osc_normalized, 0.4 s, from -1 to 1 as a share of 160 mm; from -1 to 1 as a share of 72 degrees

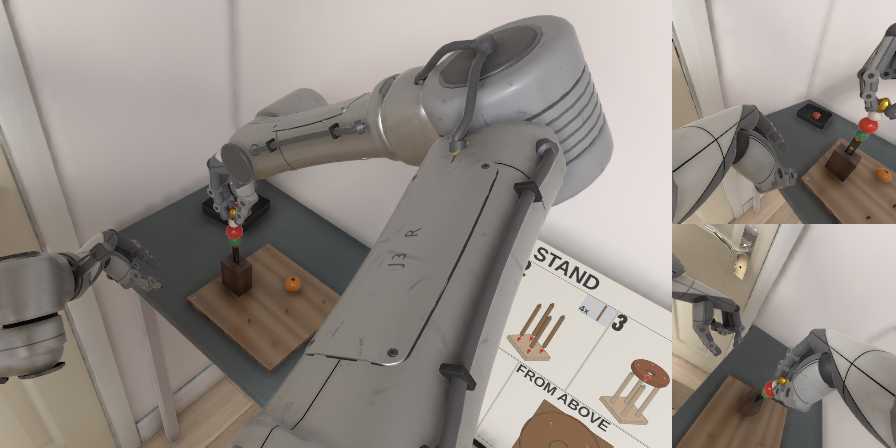R 676 53 183, -1 0 -100, 38 93 -1, 7, tips 17 39 133, 25 62 135, 6 63 134, -11 44 63. L 585 151 89, 47 -48 -74, -71 -70 0, 15, tips 15 -29 134, 16 -73 136, 7 -47 80, -11 -43 71. Base. Camera 128 -264 737, 72 20 -67, 35 -93 10

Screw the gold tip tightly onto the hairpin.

[-0.015, 0.003, -0.001, -0.001, 0.001, -0.183, 1.00, -0.007, -0.033, 0.011, 0.002, 0.013, 0.005, 0.002, 0.013, 0.009, 0.000, 0.010, -0.010, -0.001, 0.002, 0.000, 0.000, 0.000, 0.000, 0.70, 0.000, 0.000, 0.000, 0.000, 0.000, 0.000, 0.000, 0.000, 0.000, 0.000, 0.000, 0.000, 0.000, 0.000, -0.001]
